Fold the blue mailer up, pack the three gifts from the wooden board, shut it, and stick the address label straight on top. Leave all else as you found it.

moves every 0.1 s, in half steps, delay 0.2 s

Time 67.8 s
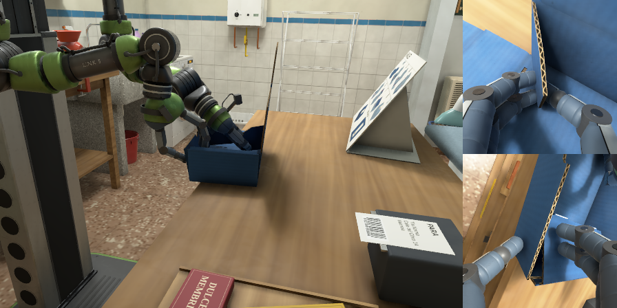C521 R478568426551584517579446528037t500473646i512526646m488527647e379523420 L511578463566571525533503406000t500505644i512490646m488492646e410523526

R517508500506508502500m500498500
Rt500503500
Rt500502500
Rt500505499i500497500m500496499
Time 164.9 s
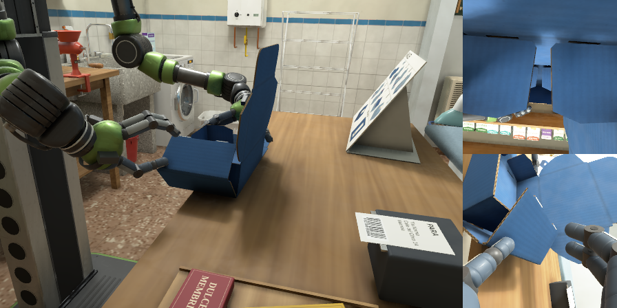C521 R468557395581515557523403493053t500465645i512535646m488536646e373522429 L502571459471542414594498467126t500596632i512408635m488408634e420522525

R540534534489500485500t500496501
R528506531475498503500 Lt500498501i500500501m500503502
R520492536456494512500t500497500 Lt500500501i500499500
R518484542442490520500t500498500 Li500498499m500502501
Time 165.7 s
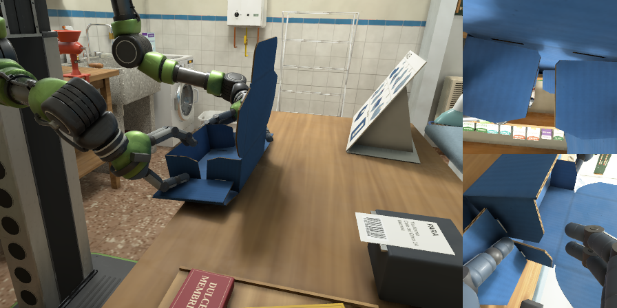C521 R477565407575534557512408538056t500462646i512535646m488536646e367522431 L502571459471542414594498467126t500597632i512410636m488407634e420522525

R505496513
R500498504495500502500t500501500 Li500502501
Lt500498501i500501500
Lt500499500i500499500m500503502
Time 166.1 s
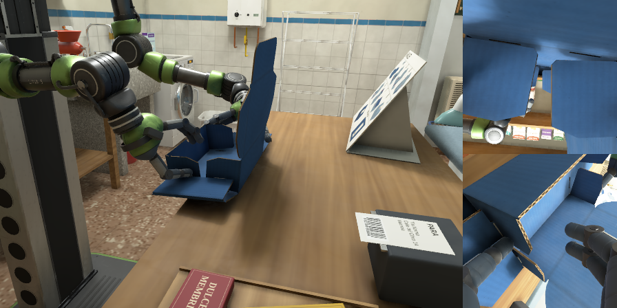C521 R479565411570552549518421559056t500462646i512535646m488536646e363521428 L502571459471542414594498467126t500593634i512412637m488408635e420522525

R498500499 Lt500501500m500502502
Li500499500m500502501
Lm500502501
L497498501i500499499
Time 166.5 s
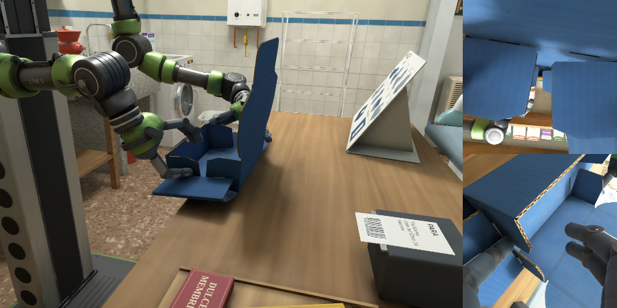C521 R479565411570552549518421559055t500463646i512535646m488536646e363521428 L502571459471542414594498467126t500595632i512411637m488408635e420522525

Lt500497502
Li500501500m500503502
Lt500496503m500504503
Lt500496502
Li500501501
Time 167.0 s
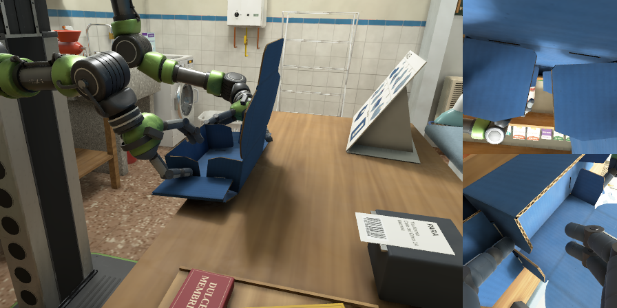C521 R479565411570552549518421558055t500463646i512535646m488536646e364521428 L502571459471542414594498467126t500595632i512411637m488407634e420522525

R502502501497498501500 L501500498t500496502i500502501m500505503
R512504498491496505500 L509500495501500503500t500497502i500501501m500504503
R520510498486492507500 L517502490502498505500t500498501m500503502
R526516495485492509500 L522504488502498505500t500499501i500499500
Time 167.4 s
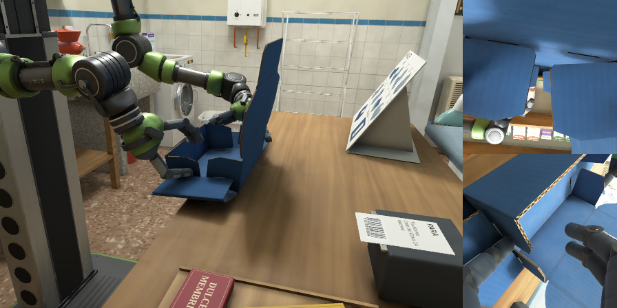C521 R479565411569553549518421559055t500463646i512535646m488536646e364521428 L502571459471542414594498467126t500594633i512412637m488408635e420522525

R524526499485492511500 L519506486502498505500m500502501
R517534500484492513500 L511502489t500500501
R507538503484492513500 L503500493t500500501
R499536502t500499500 L498498495501500498500t500500499i500496497m500498499
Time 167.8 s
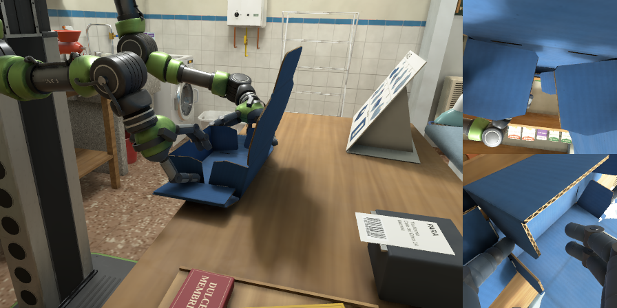C521 R483569410563561547520428567055t500464646i512535646m488536646e369522425 L506572457470542415595502468126t500594633i512411637m488408635e424522525

R497528501 L497496497500502496500t500500499
R497516501 L497494497497502492500
L499492497497504492500m500500499
L499494497498502495500
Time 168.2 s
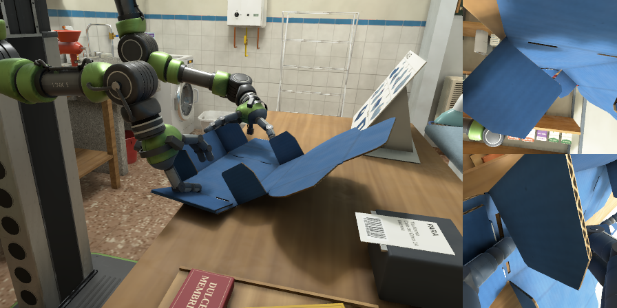C521 R484574410559567545521433572053t500465645i512535646m488536646e372523423 L506571456470543415594501467126t500594633i512408635m488407635e425522524

Rt500495500
Rt500494501
Lm500499500
Rt500493501
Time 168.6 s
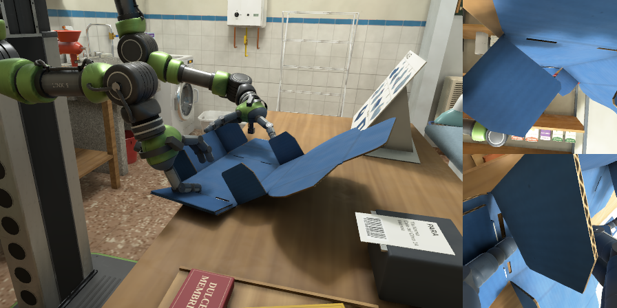C521 R484575410559567545521434572052t500467645i512535646m488536646e372523423 L506571455470543415594498466126t500594633i512407634m488408634e425522524

Rt500493501 L505498515
Rt500492501 L517496544
L538496565503500497500
Rt500491501 L562498564511500494500
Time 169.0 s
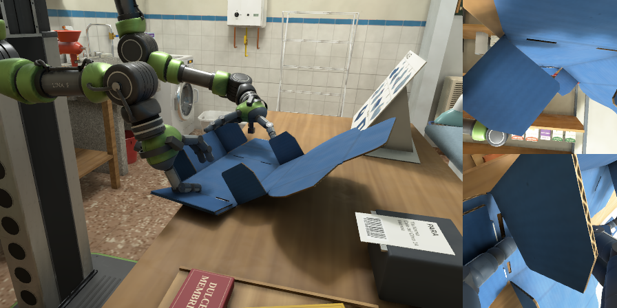C521 R484575410559567545521434572052t500466645i512535646m488536646e372523423 L507571457470543414594498466126t500594633i512407634m488406634e425522524

L580500552517500490500
Rt500490502 L589502541522500489500
L601508528528500485500
Rt500490502 L624516503538502481500
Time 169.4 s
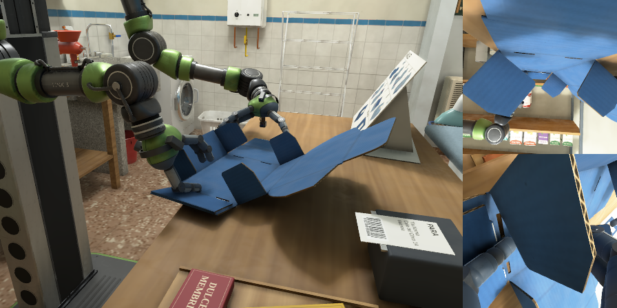C521 R484574410559567545521434572053t500465645i512535646m488536646e372523423 L518571467472549417594496466126t500594633i512407634m488406634e433520525

Rt500489501 L628526483541504480500
L604532473537502483500
Rt500489501 L566536477526502489500
Rt500488501 L532532485516500493500
